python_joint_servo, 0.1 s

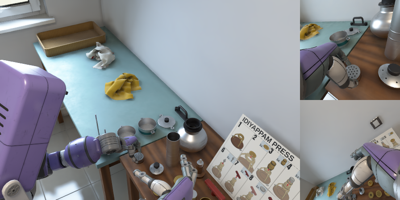R joints 82 48 -20 130 -96 62 -82, 423 -42 1314, -8 97 -23, 100 7 -5, 96, tips 15 -12 123, 21 106 124, 4 106 125, -13 107 122. L joints 18 33 6 114 6 -77 74, 466 394 848, 30 -16 -94, -51 -86 -2, 28, tips 15 -16 124, 15 -74 125, 6 -44 71, -10 -40 63. Torso joints 455. Camera 278 -441 1855, 22 75 -63, 96 -30 -1
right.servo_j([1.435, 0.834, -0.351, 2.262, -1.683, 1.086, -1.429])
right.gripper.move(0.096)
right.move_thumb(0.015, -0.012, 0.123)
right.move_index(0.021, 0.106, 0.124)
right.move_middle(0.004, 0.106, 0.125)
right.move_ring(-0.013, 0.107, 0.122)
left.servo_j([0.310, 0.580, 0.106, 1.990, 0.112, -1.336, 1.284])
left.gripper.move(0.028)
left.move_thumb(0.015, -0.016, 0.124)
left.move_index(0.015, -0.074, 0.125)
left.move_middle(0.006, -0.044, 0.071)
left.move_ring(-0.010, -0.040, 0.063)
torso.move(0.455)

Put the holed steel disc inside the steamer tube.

left.gripper.move(0.013)
left.move_thumb(0.015, -0.023, 0.123)
left.move_index(0.015, -0.068, 0.125)
left.move_middle(0.006, -0.044, 0.069)
left.move_ring(-0.010, -0.040, 0.061)
